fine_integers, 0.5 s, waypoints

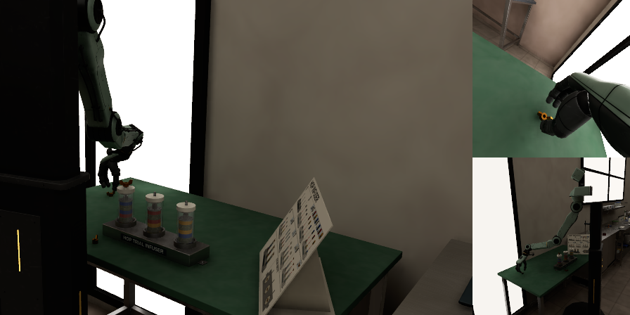R 647 232 49, 0 0 -100, 44 90 0, 42, tips 20 26 149, 31 86 150, 8 87 150, -13 48 79. Base. Camera -1141 -815 660, 94 27 -23, 29 -96 5
64654,23233,4851,-7146,-30560,-1,4186,1967,2572,14907,3086,8634,15013,790,8702,14978,-1339,4828,7928,0,0,0

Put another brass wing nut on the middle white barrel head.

64778,23150,3641,-7147,-30561,-5,3237,1967,3172,14907,3086,8034,15013,789,8202,14978,-1342,4851,7848,6,0,-3
